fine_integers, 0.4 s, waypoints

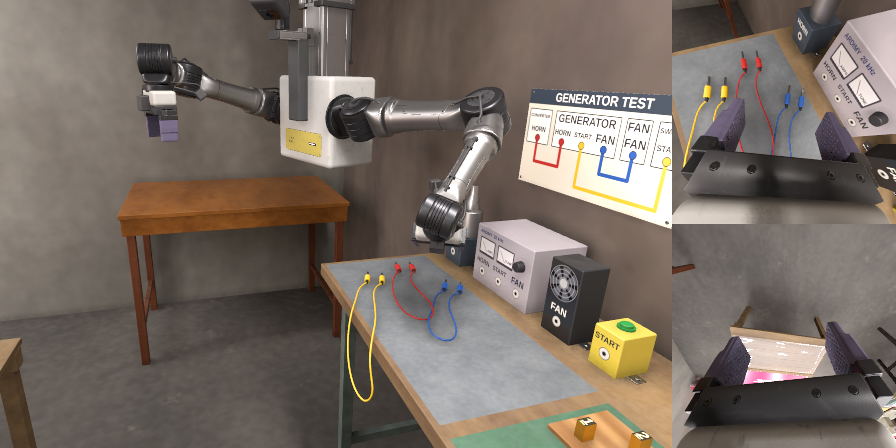R 564 93 379, 0 0 -100, 0 100 0, 94. L 119 617 170, -65 -50 -57, -61 79 0, 88. Base. Camera 922 1263 527, -58 -75 -31, -79 61 2
56396,9346,37912,5,-31411,-3,9400,11927,61676,16980,7067,-20879,3699,8782,0,0,0

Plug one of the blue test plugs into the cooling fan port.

56422,9350,37889,1,-31413,-3,9400,6302,63582,7976,6744,-20964,3515,3432,-5,-2,2
